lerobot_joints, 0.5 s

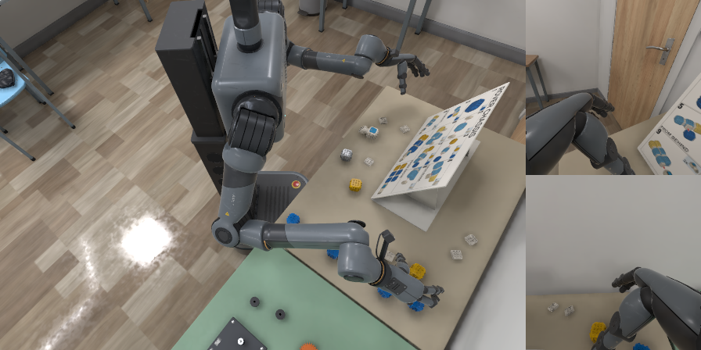R joints -21 29 23 125 35 -57 58, 477 -471 130, 51 43 -74, 65 -76 0, 96, tips 17 -12 122, 29 104 124, 6 105 125, -13 40 68. L joints 0 32 -23 125 -4 -67 98, 569 200 136, 48 -47 -74, -71 -71 -1, 96, tips 17 13 122, 29 -106 123, 6 -107 125, -18 -107 121. Torso joints 608. Base. Camera 187 -674 1003, -13 49 -86, 99 7 -11
{"right_j1.pos": -21.5, "right_j2.pos": 28.7, "right_j3.pos": 23.1, "right_j4.pos": 125.1, "right_j5.pos": 35.3, "right_j6.pos": -56.9, "right_j7.pos": 58.3, "right_grip.pos": 100, "right_thumb_x.pos": 16.9, "right_thumb_y.pos": -12.2, "right_thumb_z.pos": 122.1, "right_index_x.pos": 28.9, "right_index_y.pos": 104.3, "right_index_z.pos": 124.0, "right_middle_x.pos": 5.6, "right_middle_y.pos": 105.5, "right_middle_z.pos": 124.6, "right_ring_x.pos": -13.1, "right_ring_y.pos": 40.1, "right_ring_z.pos": 67.8, "left_j1.pos": 0.2, "left_j2.pos": 31.8, "left_j3.pos": -22.6, "left_j4.pos": 124.8, "left_j5.pos": -3.8, "left_j6.pos": -66.8, "left_j7.pos": 98.2, "left_grip.pos": 100, "left_thumb_x.pos": 16.9, "left_thumb_y.pos": 12.7, "left_thumb_z.pos": 122.0, "left_index_x.pos": 29.1, "left_index_y.pos": -106.0, "left_index_z.pos": 123.5, "left_middle_x.pos": 5.6, "left_middle_y.pos": -106.9, "left_middle_z.pos": 124.6, "left_ring_x.pos": -18.0, "left_ring_y.pos": -107.0, "left_ring_z.pos": 121.0, "t1.pos": 607.6, "forward.pos": 0.0, "left.pos": 0.0, "turn_left.pos": 0.0}

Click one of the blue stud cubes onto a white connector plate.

{"right_j1.pos": -31.7, "right_j2.pos": 25.0, "right_j3.pos": 27.1, "right_j4.pos": 125.7, "right_j5.pos": 38.6, "right_j6.pos": -51.4, "right_j7.pos": 52.0, "right_grip.pos": 66, "right_thumb_x.pos": 16.9, "right_thumb_y.pos": 1.8, "right_thumb_z.pos": 124.1, "right_index_x.pos": 26.7, "right_index_y.pos": 81.7, "right_index_z.pos": 124.9, "right_middle_x.pos": 5.6, "right_middle_y.pos": 81.3, "right_middle_z.pos": 124.6, "right_ring_x.pos": -13.0, "right_ring_y.pos": 40.2, "right_ring_z.pos": 67.1, "left_j1.pos": 0.2, "left_j2.pos": 31.8, "left_j3.pos": -22.6, "left_j4.pos": 124.8, "left_j5.pos": -3.8, "left_j6.pos": -66.8, "left_j7.pos": 98.2, "left_grip.pos": 100, "left_thumb_x.pos": 16.8, "left_thumb_y.pos": 12.6, "left_thumb_z.pos": 122.0, "left_index_x.pos": 29.1, "left_index_y.pos": -105.9, "left_index_z.pos": 123.5, "left_middle_x.pos": 5.6, "left_middle_y.pos": -106.9, "left_middle_z.pos": 124.6, "left_ring_x.pos": -18.0, "left_ring_y.pos": -107.0, "left_ring_z.pos": 121.0, "t1.pos": 607.6, "forward.pos": 0.0, "left.pos": 0.0, "turn_left.pos": 0.0}
